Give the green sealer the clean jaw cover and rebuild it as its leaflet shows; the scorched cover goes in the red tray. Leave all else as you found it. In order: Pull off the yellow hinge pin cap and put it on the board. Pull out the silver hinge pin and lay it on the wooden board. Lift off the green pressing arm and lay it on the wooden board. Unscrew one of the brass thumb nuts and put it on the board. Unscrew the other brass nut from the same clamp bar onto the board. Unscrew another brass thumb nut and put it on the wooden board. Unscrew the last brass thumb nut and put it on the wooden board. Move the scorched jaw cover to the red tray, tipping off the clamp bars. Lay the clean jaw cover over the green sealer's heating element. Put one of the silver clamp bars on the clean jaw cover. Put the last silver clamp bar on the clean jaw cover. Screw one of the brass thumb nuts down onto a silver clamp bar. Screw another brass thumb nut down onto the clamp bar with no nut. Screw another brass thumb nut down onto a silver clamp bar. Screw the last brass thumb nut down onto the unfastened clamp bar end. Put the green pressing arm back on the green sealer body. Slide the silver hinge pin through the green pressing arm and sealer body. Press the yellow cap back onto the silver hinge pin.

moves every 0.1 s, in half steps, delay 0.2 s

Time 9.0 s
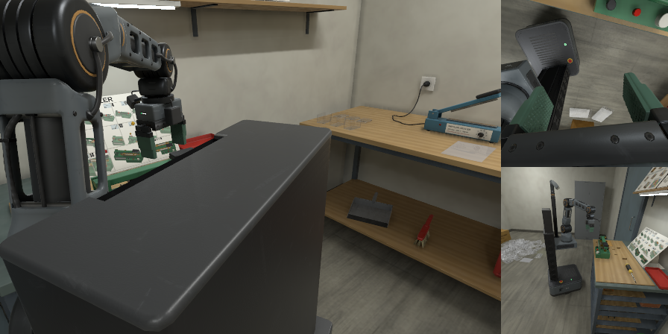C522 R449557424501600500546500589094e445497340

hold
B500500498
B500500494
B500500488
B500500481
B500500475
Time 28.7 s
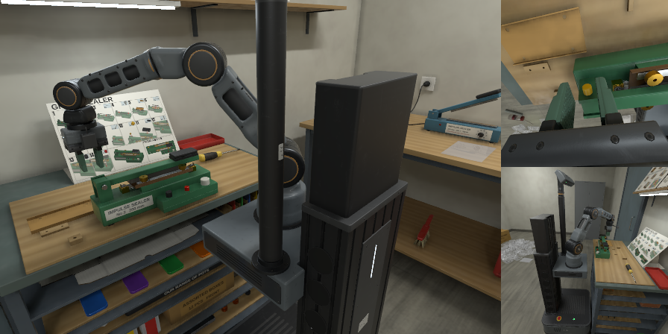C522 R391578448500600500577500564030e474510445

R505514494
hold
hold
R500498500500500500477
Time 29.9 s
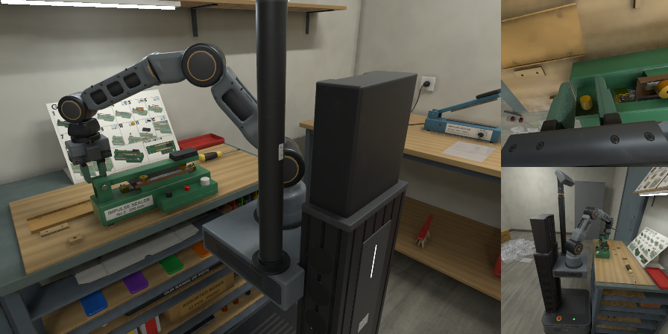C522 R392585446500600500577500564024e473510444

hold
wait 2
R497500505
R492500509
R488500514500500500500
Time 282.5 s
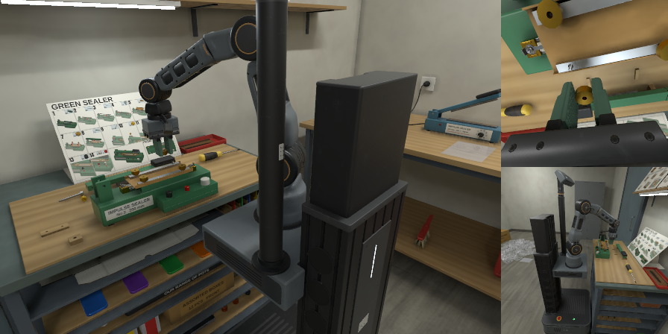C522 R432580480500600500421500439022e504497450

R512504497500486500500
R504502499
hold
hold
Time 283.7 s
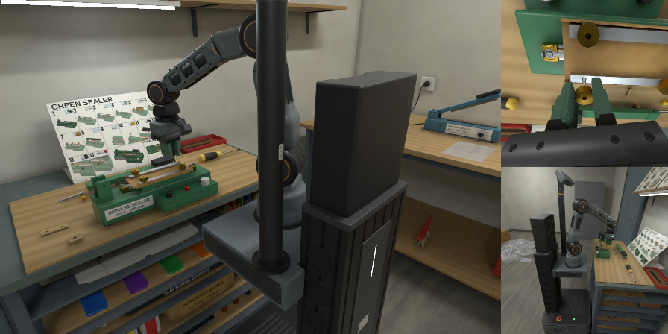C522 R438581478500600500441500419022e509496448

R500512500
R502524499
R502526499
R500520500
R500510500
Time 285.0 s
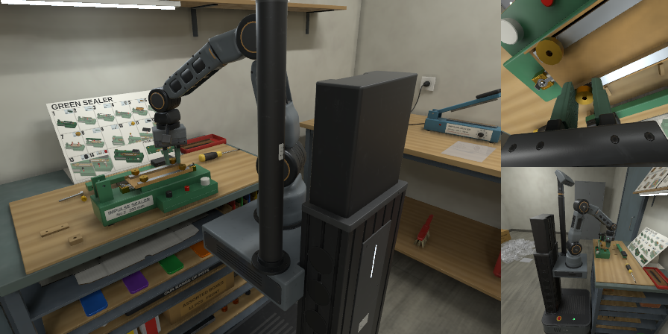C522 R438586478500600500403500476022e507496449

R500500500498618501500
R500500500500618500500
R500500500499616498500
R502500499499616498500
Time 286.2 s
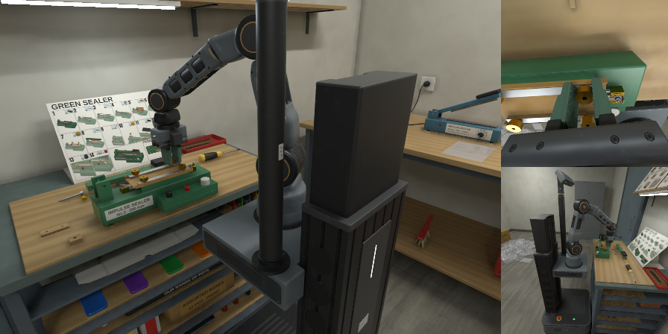C522 R438586478500600501578500563022e507496449

R502500499500616500500
R502500499500616500500
R500500500498616501500
R500500500498616501500
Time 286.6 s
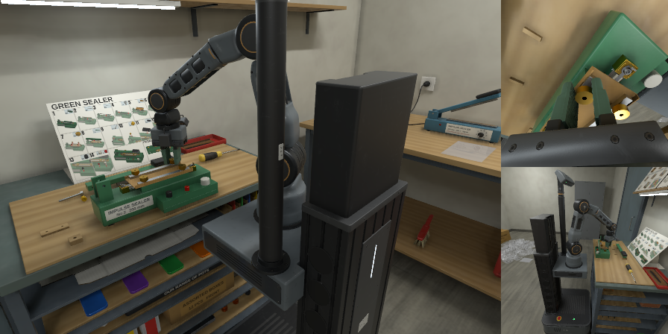C522 R438586478500600501598500479022e507496449

R500500500499618498500
R500500500499618498500
R500500500498616501500
R500500500498608501515
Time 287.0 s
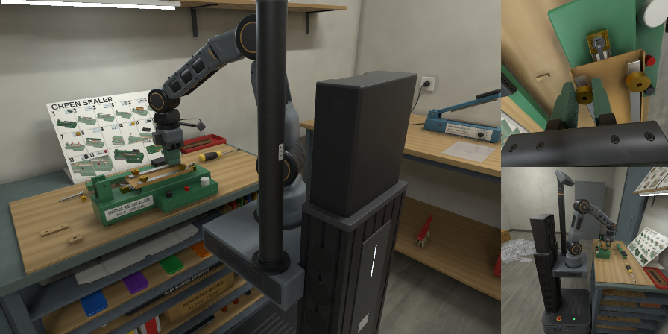C522 R438587478501600500544500410022e507496449

R500500500500568500509
hold
hold
R500500500500500500500
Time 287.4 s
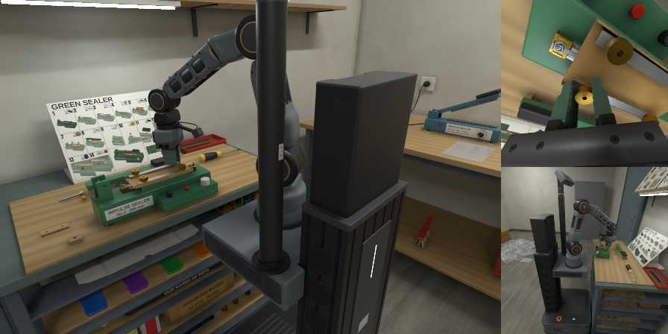C522 R438587478500600500482500402023e507496449

hold
R500500500500492500500
R500500500500450500500
R500500500500406500500
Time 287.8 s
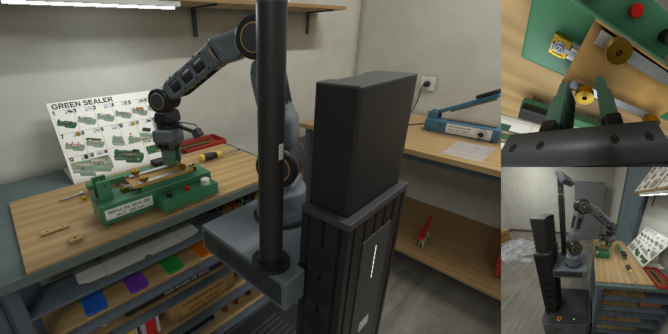C522 R438587478500600500482500402031e507496449

R500500500500386500500
R500500500500384500500
R500500500500384500500
R500500500500384500500
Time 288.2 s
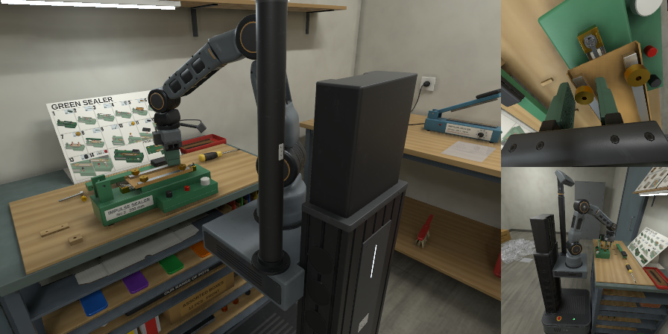C522 R438587478500600500551500414031e507496449

R500500500500384500500
R500500500500382500500
R500500500501382502500
R500500500501384502500
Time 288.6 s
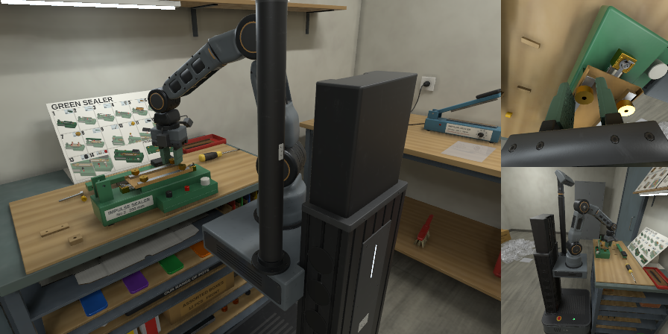C522 R438587478500600500599500486031e507496449

R500498500500384500500
R500500500500384500500
R500500500500384500500
R501500502502384499500
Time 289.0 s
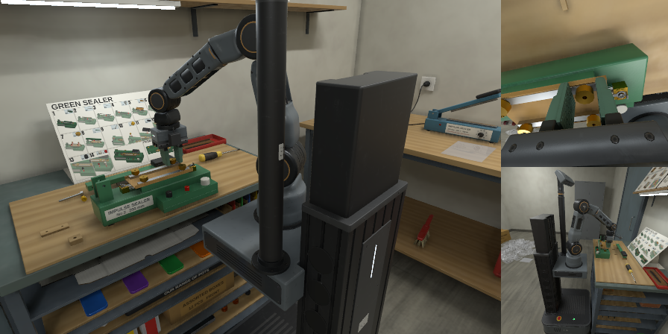C522 R438586478500600500580500560031e507496449

R500500500502384499500
R500500500500384500500
R500500500500384500500
R500500500501384502500
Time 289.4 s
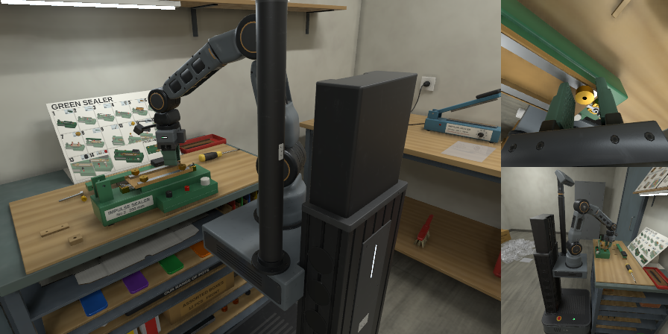C522 R438587478500600500503500600031e507496449

R500500500501384502500
R502500499500392500483
R500500500500432500500
hold
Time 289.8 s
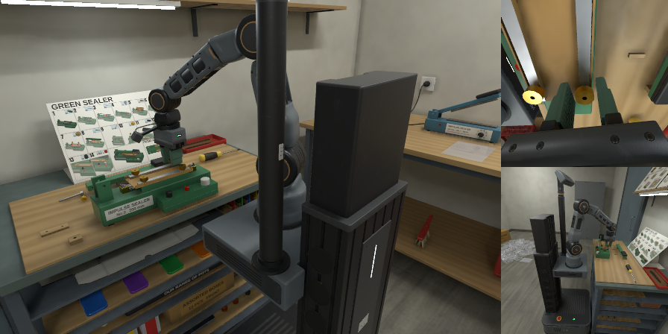C522 R438587478499600500424500565031e507496449

hold
R500500500500500500500
hold
R500500500500508500500
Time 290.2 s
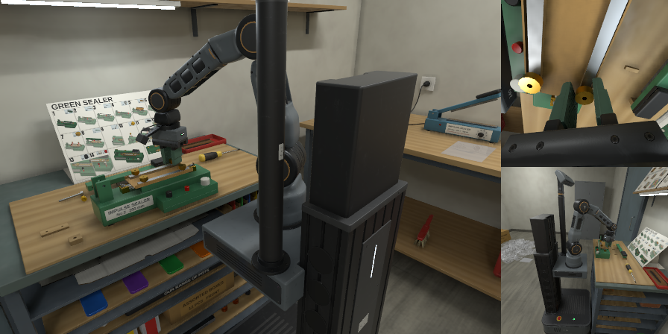C522 R438587478500600500408500539023e507496449

R500500500500550500500
R500500500500594500500
R500500500499612498500
R502500499499616498500
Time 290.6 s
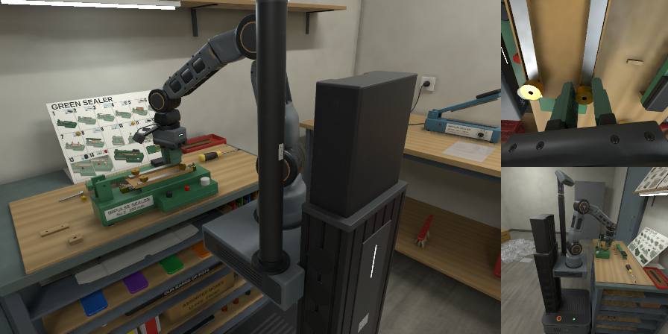C522 R438587478499600500422500562022e507496449

R502500499500616500500
R502500499500616500500
R502500499498618501500
R502500499498618501500
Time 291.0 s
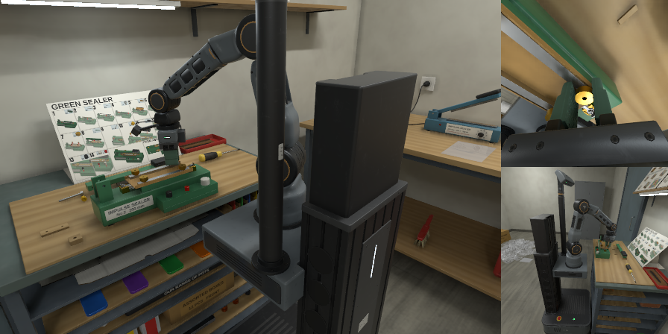C522 R438587478500600501499499600022e507496449

R502500499498616499500
R502498499498616499500
R502498499498616501500
R502498499500616500500
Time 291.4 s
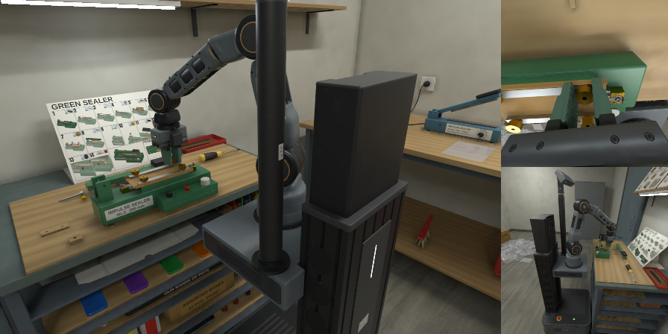C522 R438587478500600501577500563022e507496449

R502498499498618501500
R502498499498618501500
R500498500500616500500
R500498500500616500500
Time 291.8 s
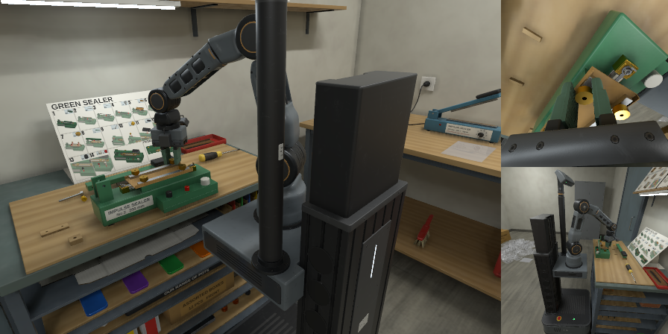C522 R438587478500600500598500478022e507496449

R499498498498616501500
R499498498498616501500
R500498500499618498500
R500498500499608498514
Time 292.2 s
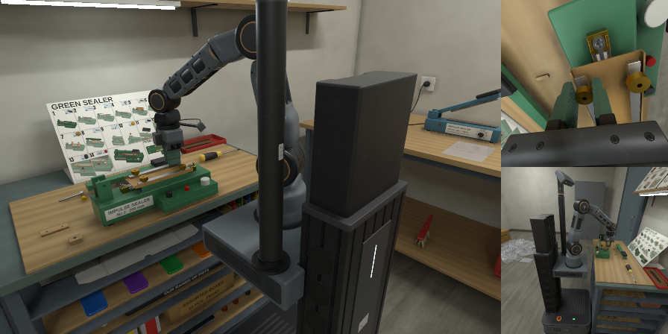C522 R438587478500600500544500410022e507496449

R500498500500566500509
hold
R500498500498504501500
hold
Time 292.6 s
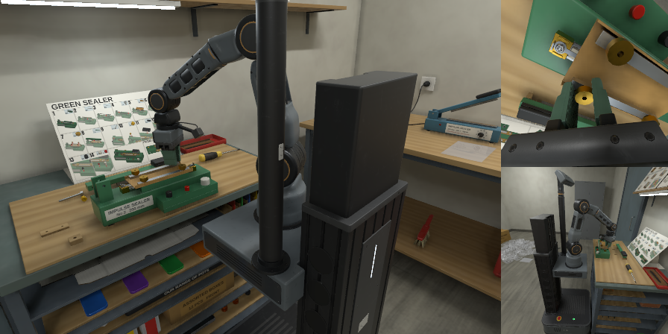C522 R438587478500600500483500401022e507496449

hold
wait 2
R500500500502450499500
R500500500502400499500
R500500500500384500500
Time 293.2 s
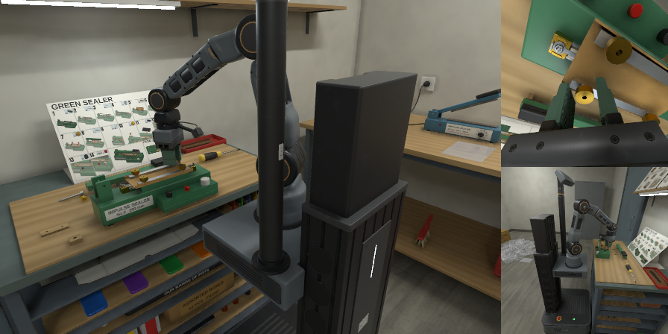C522 R438586478500600499482499402031e507496449

R500500500500384500500
R500500500501384502500
R500500500500384500500
R500500500500384500500
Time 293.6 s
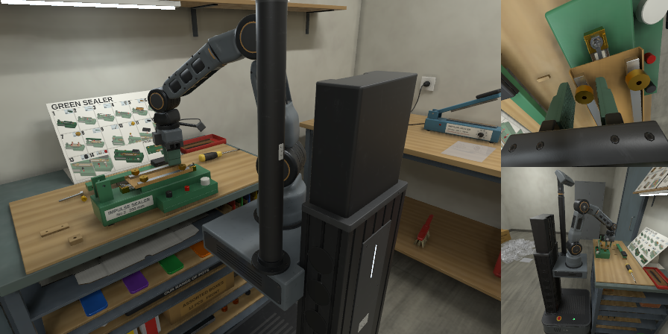C522 R438586478501600500551500414031e507496449

R500500500500384500500
R502500499500384500500
R500500500500382500500
R500500500500382500500
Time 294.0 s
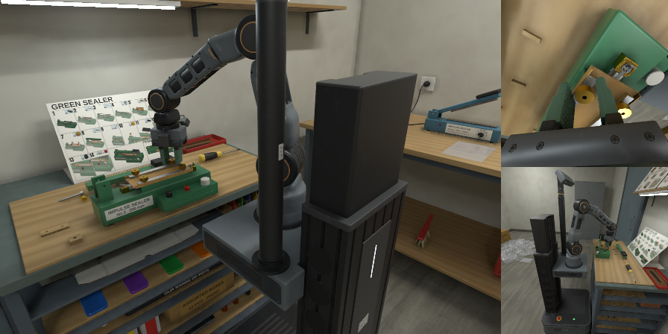C522 R438587478500600501600500497031e507496449

R500500500500384500500
R500500500500384500500
R501500502500384500500
R501500502500384500500
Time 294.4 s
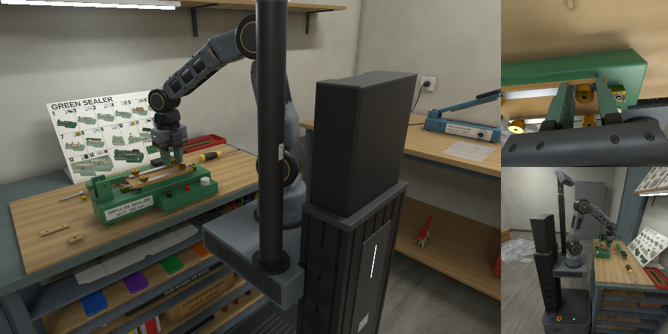C522 R438587478500600500564500577031e507496449

R500500500501384502500
R499500498501384502500
R500500500502392499483
R500500500502434499500
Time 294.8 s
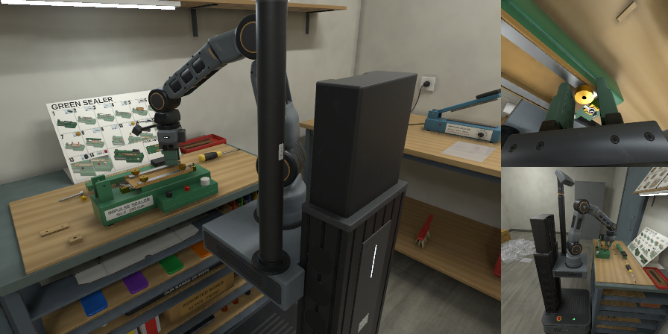C522 R438587478500600500480500598031e507496449

R500500500500478500500
hold
R500498500500500500500
hold
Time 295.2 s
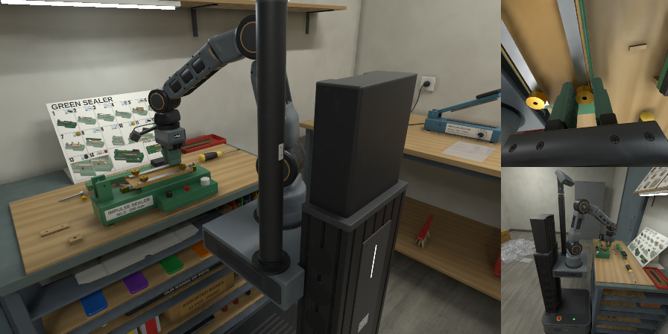C522 R438587478500600500434500575023e507496449

R500498500500508500500
R500498500500550500500
R502498499500594500500
R502498499498612501500
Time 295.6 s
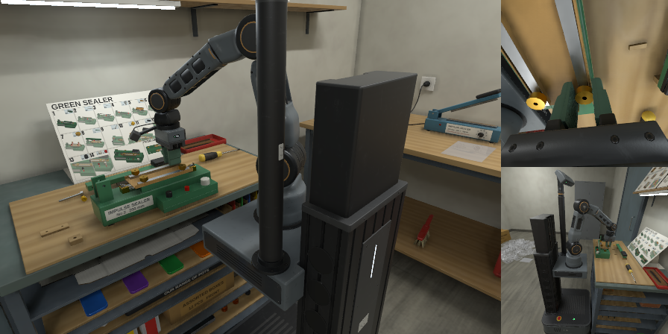C522 R438587478500600500440500580022e507496449

R502498499498616501500
R502498499499618498500
R502498499498616499500
R502498499498616501500
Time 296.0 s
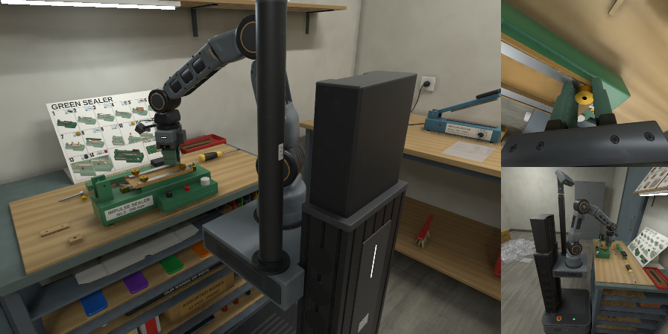C522 R438587478500600501521499598022e507496449

R502498499500616500500
R502498499500616500500
R502498499498618501500
R502498499498618501500
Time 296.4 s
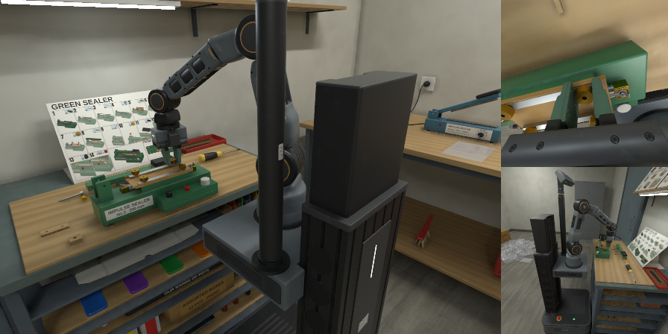C522 R438587478500600501590500545022e507496449

R502498499500616500500
R500498500499616498500
R500498500498616499500
R500498500498616501500
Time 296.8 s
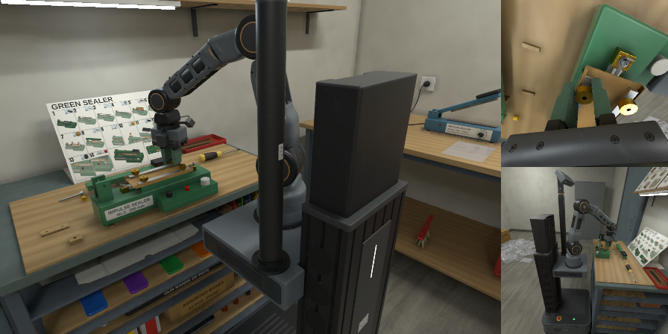C522 R438587478500600501590500457022e507496449

R500498500500616500500
R500498500500616500500
R500498500500608500515
R500498500500568500509
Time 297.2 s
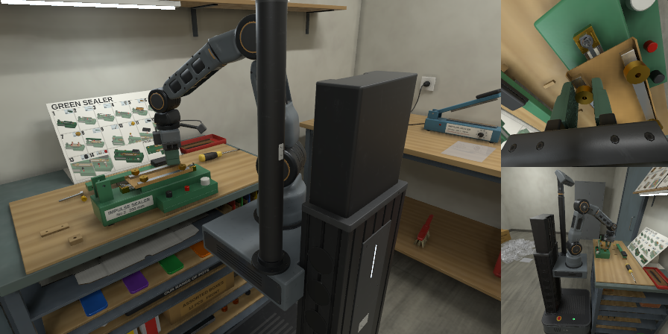C522 R438587478500600500523500403022e507496449

hold
hold
hold
hold
